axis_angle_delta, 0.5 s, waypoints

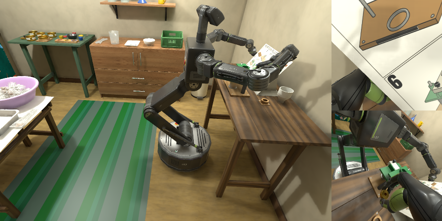R 400 -178 988, 0 0 -100, -53 85 0, 19, tips 16 28 125, 25 63 126, 6 61 125, -10 43 56, -22 42 51. L 618 392 843, 0 0 -100, -100 0 0, 38, tips 15 -20 125, 24 -74 125, 7 -73 125, -10 -40 66, -22 -39 60. Base. Camera -157 -1244 1476, -2 80 -60, 100 5 3

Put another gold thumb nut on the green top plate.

right position: -2.5 9.1 3.3; rotation: 0.01 0.00 1.00 27.2; gripper: 0.4; thumb: 0.2 1.7 -0.5; index: -0.2 -1.0 -0.3; middle: 0.0 -0.7 -0.3; ring: 0.0 0.0 0.0; little: 0.0 0.0 0.1
left position: 0.0 0.1 -0.1; gripper: 3.8; thumb: 0.0 0.0 -0.1; index: 0.0 0.1 0.0; middle: 0.0 0.0 0.0; little: 0.0 0.0 0.0
base: 0.0 0.0 0.0
